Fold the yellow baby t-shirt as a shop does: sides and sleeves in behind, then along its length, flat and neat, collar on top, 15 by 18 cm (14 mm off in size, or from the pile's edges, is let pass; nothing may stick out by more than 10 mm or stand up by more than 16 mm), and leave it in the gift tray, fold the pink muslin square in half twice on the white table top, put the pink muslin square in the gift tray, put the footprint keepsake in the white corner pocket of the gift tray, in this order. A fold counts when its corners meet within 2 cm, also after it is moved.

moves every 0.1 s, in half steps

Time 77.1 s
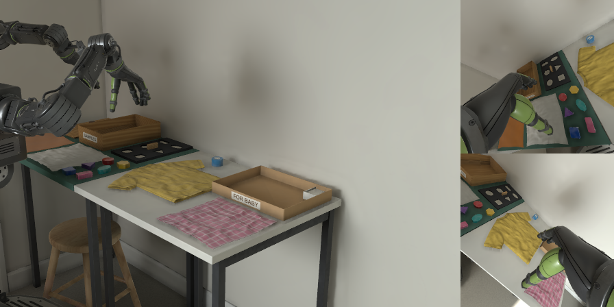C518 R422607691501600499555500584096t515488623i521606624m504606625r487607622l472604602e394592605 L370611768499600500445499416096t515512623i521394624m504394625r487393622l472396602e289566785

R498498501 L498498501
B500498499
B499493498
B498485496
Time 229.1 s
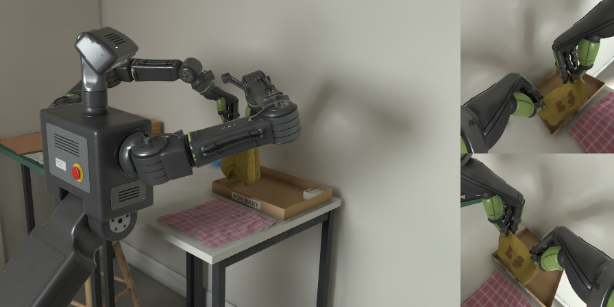C518 R519627695481597516546494588000t515538625i524551626m504553627r487548622l472549609e533590590 L502627712516597481412505453001t518464625i521447626m503448626r487453622l472451609e398588730

hold
hold
hold
hold
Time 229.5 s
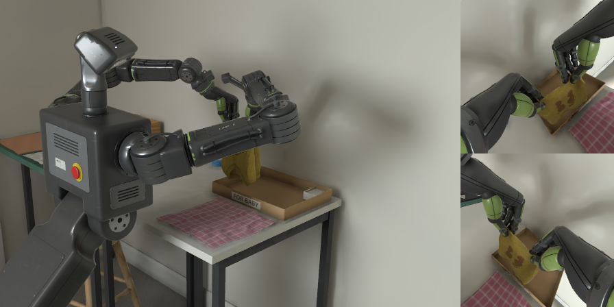C518 R520627694481597516546494588000t515538625i524551626m504553627r487548622l472549609e533590590 L503628712516597481412505453001t518464625i521447626m503448626r487453622l472451609e398588730

hold
hold
hold
R499498498 L499498498500500500500
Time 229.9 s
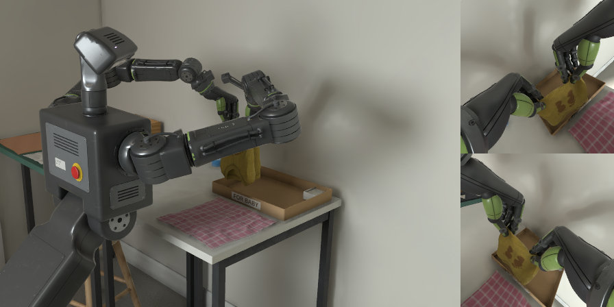C518 R520627694481597516546494588000t515538625i524551626m504553627r487548622l472549609e533590590 L503628712516597481412505453001t518464625i521447626m503448626r487453622l472451609e398588730

hold
hold
hold
hold
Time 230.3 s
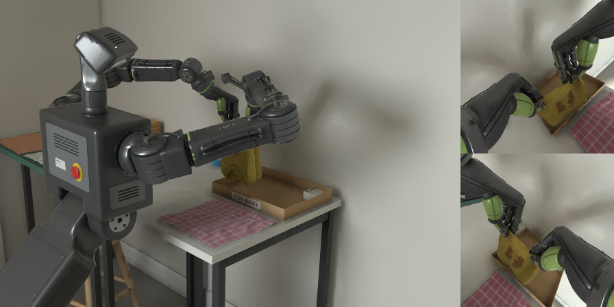C518 R520627694481597516546495588000t515538625i524551626m504553627r487548622l472549609e533590590 L503628712516597481412506453001t518464625i521447626m503448626r487453622l472451609e399588730

hold
hold
hold
hold
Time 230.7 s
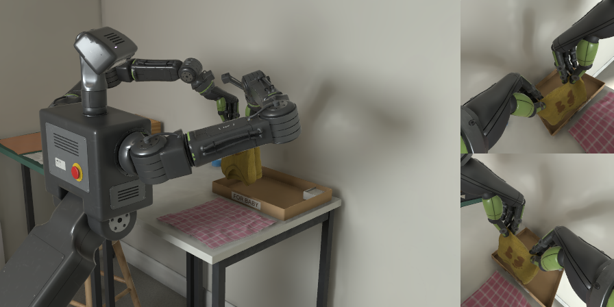C518 R520627694481597516546495588000t515538625i524551626m504553627r487548622l472549609e533590590 L503628712516597481412506453001t518464625i521447626m503448626r487453622l472451609e399588730

hold
hold
hold
R498504497 L497504499
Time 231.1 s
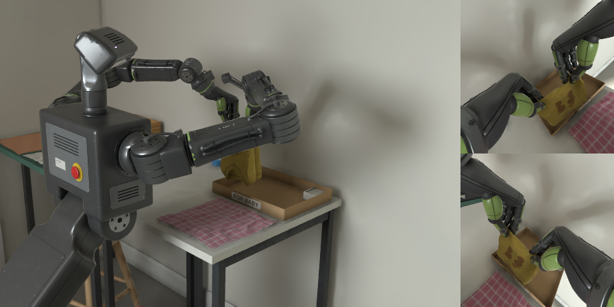C518 R520627694481597516546494588000t515538625i524551626m504553627r487548622l472549609e533590590 L503628712516597481412506453001t518464625i521447626m503448626r487453622l472451609e399588730

R500510496 L497510499
R501516497 L498514501
R501516497 L498514501
R501516497 L498516501
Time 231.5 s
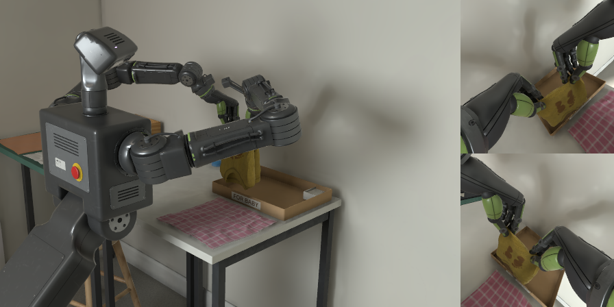C518 R520631694481597516546494588000t515538625i524551626m504553627r487548622l472549609e533592590 L503631712516597481412506453001t518464625i521447626m503448626r487453622l472451609e399589730

R501518497 L498518501
R501518497500500500500 L498518501
R501520497 L501518502
R502520496 L501520502
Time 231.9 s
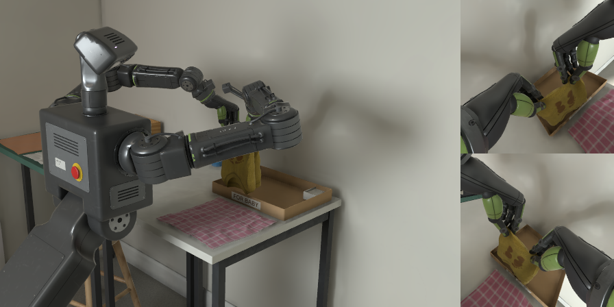C518 R520634694481597516546494588000t515538625i524551626m504553627r487548622l472549609e534594590 L503635712516597481412506453001t518464625i521447626m503448626r487453622l472451609e399591731

R503520498 L499522503
R503520501 L499520503
R503520501 L500520504
R506520501 L504520507
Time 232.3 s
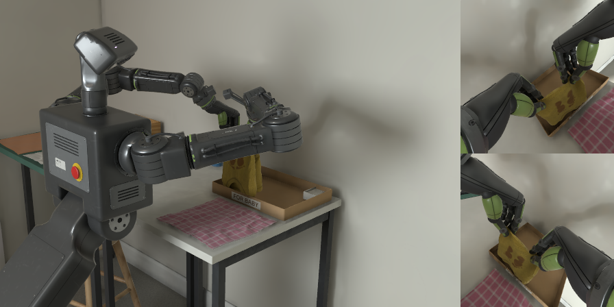C518 R521640695481597516546495588000t515538625i524551626m504553627r487548622l472549609e534596590 L504640712516597481412505453001t518464625i521447626m503448626r487453622l472451609e400594731

R509518504498500501500 L507520507501498502500
R510518508 L508518509499498503500
R510518508498500501500 L507518512e512504497
R510518508e499504510 L507518512
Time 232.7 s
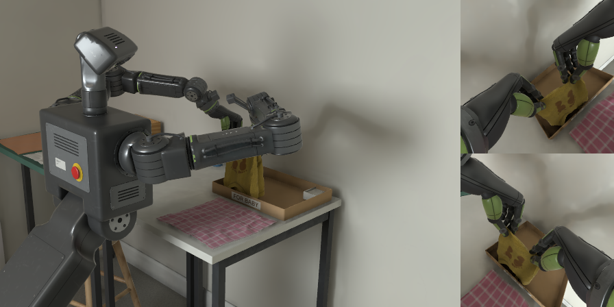C518 R524644697480597515547496588000t515538625i524551626m504553627r487548622l472549609e535599592 L506644714515597480412504453001t518464625i521447626m503448626r487453622l472451609e402596731

R510518508498500501500 L509516511499500503500
R510516508 L507516512
R510514508498500501500 L507514512
R510514508 L509514511
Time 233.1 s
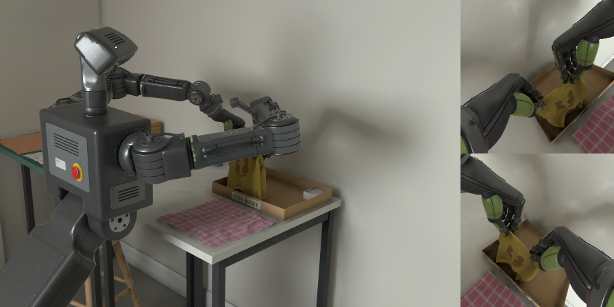C518 R526648699479597514547497588000t515538625i524551626m504553627r487548622l472549609e534600594 L509648717514597480412503453001t518464625i521447626m503448626r487453622l472451609e404597731

R511512510497500499500 L509514511499500503500
R510512508 L507512512
R510512508498500501500 L507510512
R510510508498500501500 L507510512498498501500
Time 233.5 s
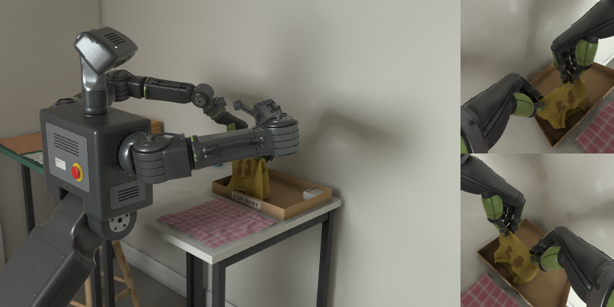C518 R528651701479597513547499588000t515538625i524551626m504553627r487548622l472549609e534601597 L511651719513597479412502453001t518464625i521447626m503448626r487453622l472451609e406599730

R507508507 L507508512
R507508507 L506506510
R508506505498500501500 L505506509499500503500
R504502502
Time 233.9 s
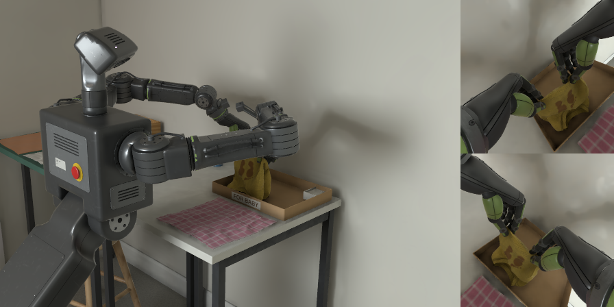C518 R530652703478597512547500588000t515538625i524551626m504553627r487548622l472549609e534603599 L513653721511597478412500453001t518464625i521447626m503448626r487453622l472451609e409601730

hold
hold
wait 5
R503502501 L500502504
R507506503 L504506507
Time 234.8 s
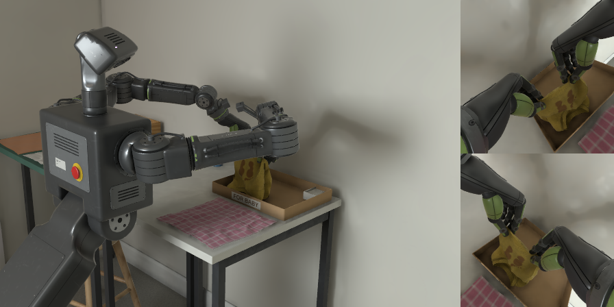C518 R530653703479597512547500588000t515538625i524551626m504553627r487548622l472549609e534603599 L513653721511597479412500453001t518464625i521447626m503448626r487453622l472451609e409601729

R509508506 L508508509
R510508508 L509508511
R510508508 L507508512
R511510507 L507510512
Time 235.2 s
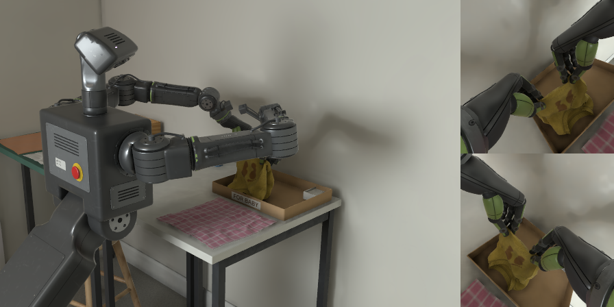C518 R532655705478597512547500588000t515538625i524551626m504553627r487548622l472549609e533605601 L515655723511597479412500453001t518464625i521447626m503448626r487453622l472451609e411603729

R512512509 L510510513
R514512510 L511512514
R514512510 L511514514
R514514510 L509514515
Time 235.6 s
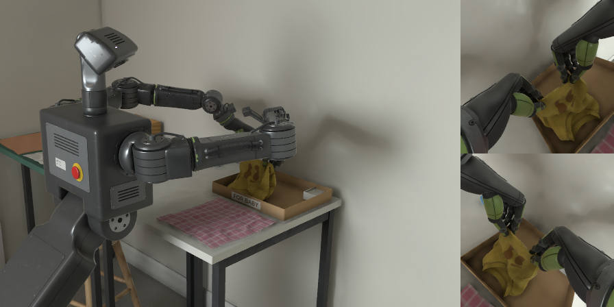C518 R535657708478597512547500588000t515538625i524551626m504553627r487548622l472549609e533607604 L518658725511597478412500453001t518464625i521447626m503448626r487453622l472451609e414606728

R514516510 L511514514
R515516512 L512514516
R516516511e494508520 L512514516
R516516511 L512516516
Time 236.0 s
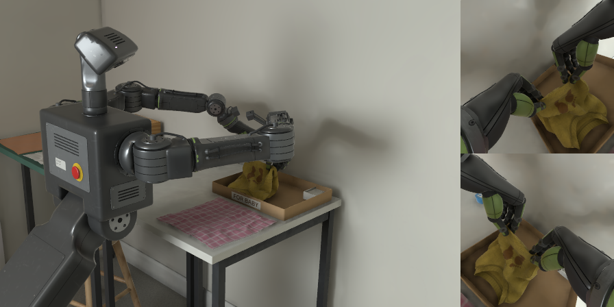C518 R538661711478597511547500588000t515538625i524551626m504553627r487548622l472549609e532609608 L521661728511597478412500453001t518464625i521447626m503448626r487453622l472451609e417609726

R515514512 L512516516
R515516512 L513514518
R516516511 L512516516502498499500
R516516511502500499500 L512516516
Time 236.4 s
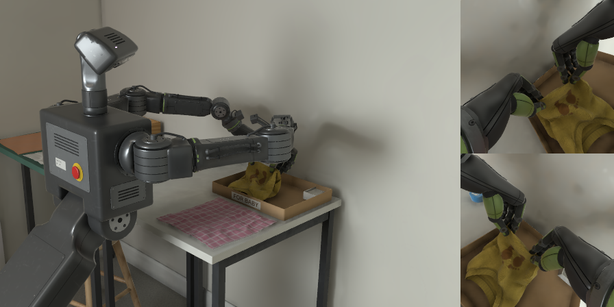C518 R541665714478597511547500588000t515538625i524551626m504553627r487548622l472549609e530612611 L524665732511597478412500453001t518464625i521447626m503448626r487453622l472451609e421612724

R515516512 L511514517
R514516510 L511514517
R515516509502500499500 L509514515501500497500
R514516508 L509516515
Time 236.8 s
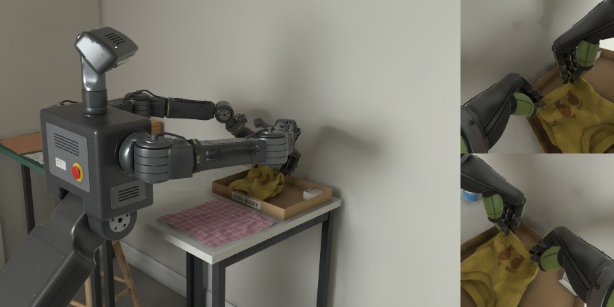C518 R545669717479597513547499588000t515538625i524551626m504553627r487548622l472549609e528615615 L528669735513597479412501453001t518464625i521447626m503448626r487453622l472451609e425615722

R511516507 L508516514
R511514507 L507514512502498499500
R511514507502500499500 L506514513
R510516505 L505514511
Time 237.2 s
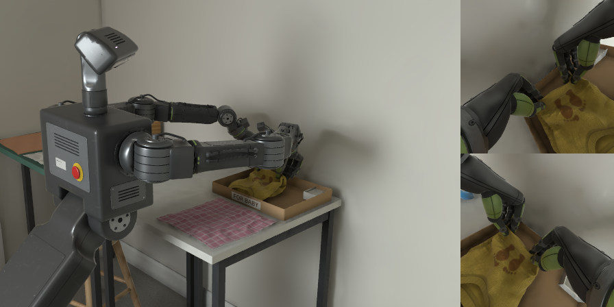C518 R548672720479597513546498589000t515538625i524551626m504553627r487548622l472549609e527618618 L530673738513597480412502453001t518464625i521447626m503448626r487453622l472451609e428618719

R509514506 L505512511
R508512505502500499500 L502512511502500499500
R507512503 L501510509
R506510501501500497500 L501508506
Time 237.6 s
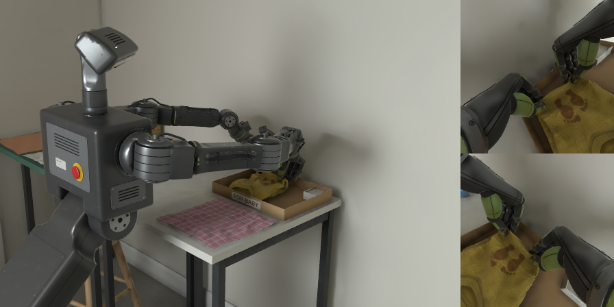C518 R549675722479597514546497589000t515538625i524551626m504553627r487548622l472549609e525621621 L532676739514597480412503453001t518464625i521447626m503448626r487453622l472451609e431621717

L500504504
L497500502
hold
hold
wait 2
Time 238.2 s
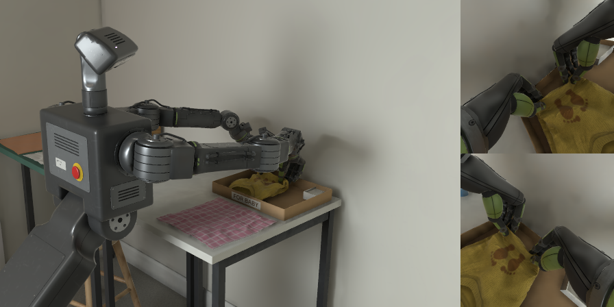C518 R550676722480597514546496589000t515538625i524551626m504553627r487548622l472549609e524621622 L533676740514597480412503453001t518464625i521447626m503448626r487453622l472451609e432622716

hold
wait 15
R501498497503500498500t502523491m500491495l500501500 L497496502502498496500t499475490i499513495m501507497r500499500
R501496497507500496500t502513495i497494498m500498497r500506500l499506501 L497494502505498492500t498485494i499505497m501500498r500493501l499494501
R501494497509500495500t501498499i497507500m500509498r499518502l500512501 L497494499505500490500t497501498i499490500m501490499r499483502l499486501e485494514
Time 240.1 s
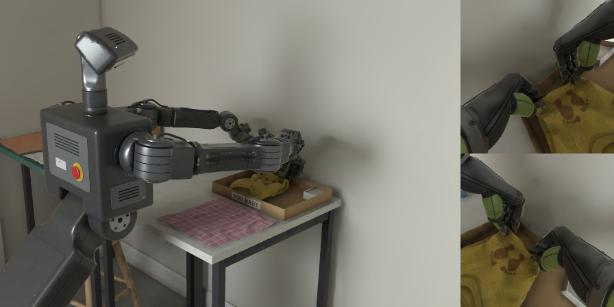C518 R550676722482597517546493588000t515538625i524552626m504554627r487551622l472552610e525622620 L533676740518597482412507453002t518463625i522445626m504446626r487449622l472448610e430622717

R501494497510500494500t500489500i498517501m500513499r499518500l500520500 L499494498505500490500t497510499i499486500m501488499r500482500l499483501
R501494497513502494500t500487500i499515499m500513499r501512499l500514499 L499492498506498487500t497513500i500488499m500487500l501485499
R497494499515502493500t500489500i498512498r501506498l500508499e510498482 L500492496508500486500i500493499m500492500r501494499l501492499
R498494501515500491500t500496500i499503499m500503500l500503500 L499494498508500486500t499504500i500498499m500497500
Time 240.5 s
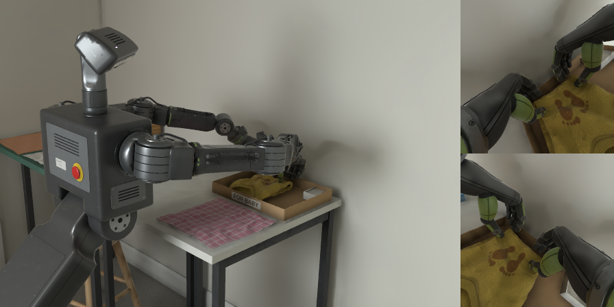C518 R551675722486596526546484587026t515527624i522567625m504568625r487566622l472568609e528621616 L534675740526596487413517453026t515474624i521432625m504432625r487434622l472431609e426620720

R498492501515500491500 L501496497508500483500
R498496501515502491500m500499500 L499498498510498482500t500499500i500501500
R498498501517502489500t500501500 L498498497511498484500
R499498498516504488500 L498498497511498484500
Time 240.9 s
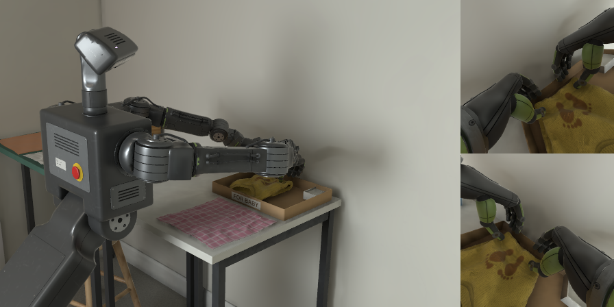C518 R551675724495592538545468583027t515526624i521568625m504568625r487568621l472570610e529622612 L535675741539592495417532454026t515474624i521433625m504432625r488433622l472430609e422620723

R499498498516504488500 L499500498512496485500
R498500501518504487500 L500500500514496484500
R500502500517506485500 L500500500514496484500
R503500501513504487500 L499500503512496485500
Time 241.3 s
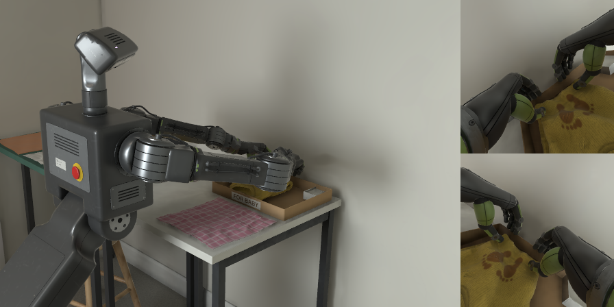C518 R551675724505587549544454577026t515526624i521568625m504567625r487568621l472570610e530630608 L535675741549587505423546456026t515474624i521433625m504432625r488433622l472430609e418628724

R506500501511504491500 L502498503510496489500
R507500503507502493500 L503500505507498493500
R505502504502502496500 L505500504
R504498507501502497500 L506502506503500498500
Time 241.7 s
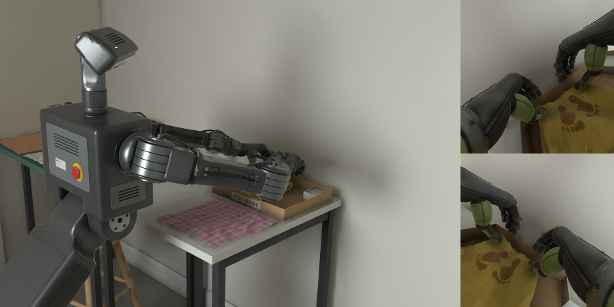C518 R553675726509584553543449575026t515526624i521568625m504567625r487568621l472570610e528636607 L537675743553585510426551457026t515474624i521433625m504432625r488433622l472430609e418634723

R504500507 L504500507
R504500507502500499500 L504500507501498497500
R505500504503500498500 L504498507
R502500503 L504500502502500499500
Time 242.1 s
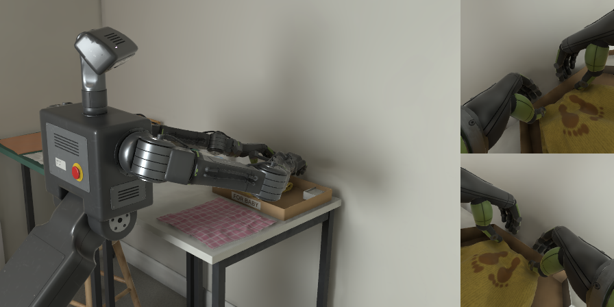C518 R555676727510584554542447574026t515526624i521568625m504567625r487568621l472570610e527636609 L538676744554584511427552457026t515474624i521433625m504432625r488433622l472430609e419635722

R502500503 L504500502
R501498502
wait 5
R499498498
hold
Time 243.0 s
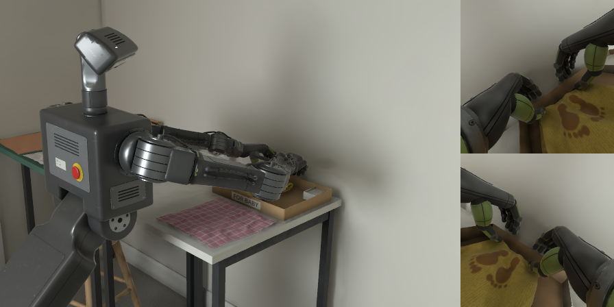C518 R555676728510584554542447574026t515526624i521568625m504567625r487568621l472570610e527636610 L539676745554584511427553457026t515474624i521433625m504432625r488433622l472430609e420635721

hold
hold
R498498497 L496498500
R498500497
R500502496 L496500500
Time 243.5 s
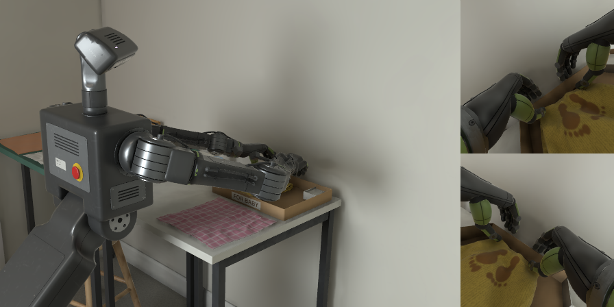C518 R555676727510584554542447574026t515526624i521568625m504567625r487568621l472570610e527636609 L539676745554584511427553457026t515474624i521433625m504432625r488433622l472430609e420635721

R500500496 L493500500
R501500494 L492500503
R501498494 L494498501
R503498493 L494498501
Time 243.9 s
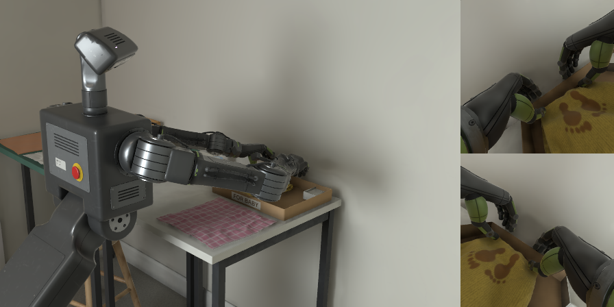C518 R556677726510584554542447574026t515526624i521568625m504567625r487568621l472570610e527637609 L538677746554584511427553457026t515474624i521433625m504432625r488433622l472430609e419636722

R503496493 L495498503
R501498494 L495498503
R501498494
L496496500
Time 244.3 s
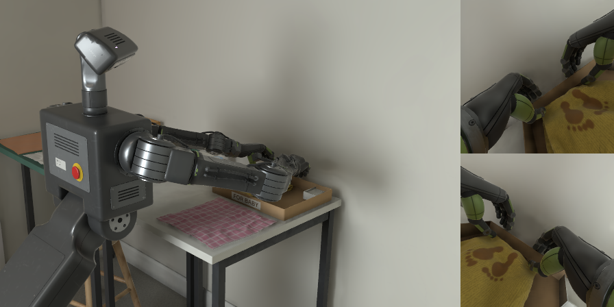C518 R557677726510584554542447574026t515526624i521568625m504567625r487568621l472570610e528636608 L537677746554584511427553457026t515474624i521433625m504432625r488433622l472430609e418635722

hold
hold
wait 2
R497494499 L498496497
R497490499 L498492497
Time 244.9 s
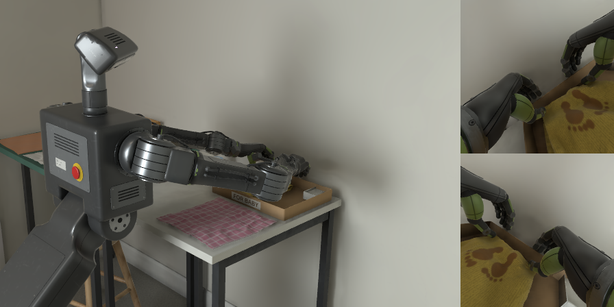C518 R557676726510584554542447574026t515526624i521568625m504567625r487568621l472570610e528636608 L537677746554584511427553457026t515474624i521433625m504432625r488433622l472430609e418635722

R496488498 L497488499
R498486497 L496486500
R498484497 L496484498
R496480498499500498500 L496480498
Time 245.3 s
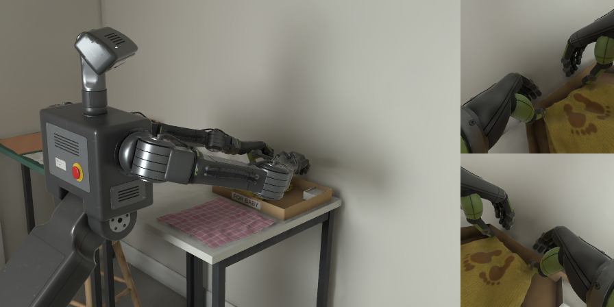C518 R557674725510584554542447574026t515526624i521568625m504567625r487568621l472570610e529635607 L537674746554584511427553457026t515474624i521433625m504432625r488433622l472430609e418634723

R496478498497500499500 L496478498e501476506
R496476498497502502500 L494476499498498504500e504466507
R493472493491504505500 L491470494495496510500e507456507
R489470486484504508500e511442503 L485470488492496517500
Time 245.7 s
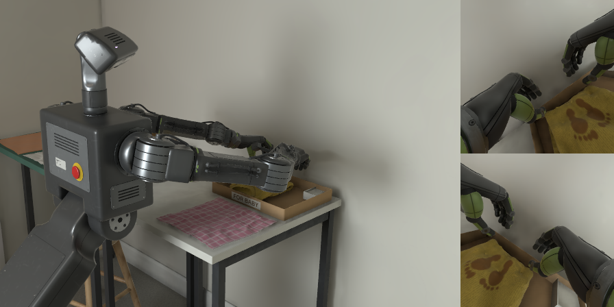C518 R556669724509587549545452575026t515526624i521568625m504567625r487568621l472570610e530630607 L535669745549587510425548454026t515474624i521433625m504432625r488433622l472430609e418627725

R485466479482504509500e511438495 L479468485492496517500
R480466472482504509500e510446494 L471466480492496517500
R474466466482504509500 L465466477492494517500
R474464462484502508500 L462464472492494517500
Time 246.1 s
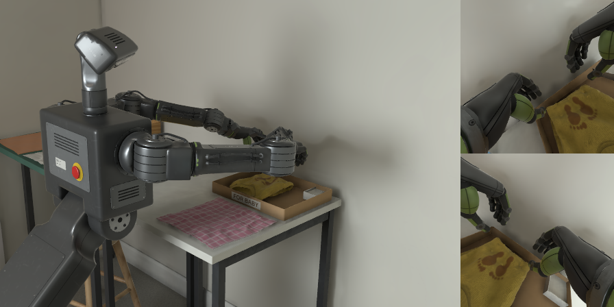C518 R552662717505593537551466579026t515526624i521568625m504567625r487568621l472570610e533618604 L529662741537593506422535448026t515474624i521433625m504432625r488433622l472430609e415616727

R472466459484502508500 L459466471492496517500
R474466457484504508500 L460466470491496515500
R473468460485504507500 L462468472491496512500e483464506
R475470464488502507500e503470479 L463470474493498511500
